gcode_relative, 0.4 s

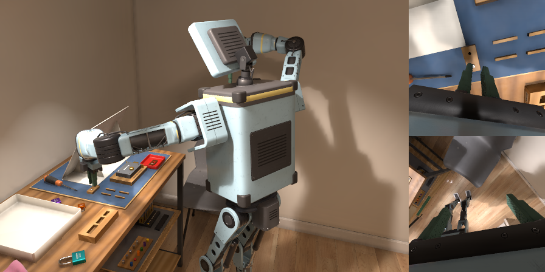R 436 -362 1259, 0 0 -100, 0 -100 0, 110. L 394 548 913, 1 0 -100, -99 -17 -1, 18. Base. Camera -921 972 1728, 71 -58 -40, -62 -79 3

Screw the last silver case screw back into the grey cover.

T2 G91 G1 X3.0 Y9.1 Z-6.2 A-0.2 B0.2 C11.1 S17.6
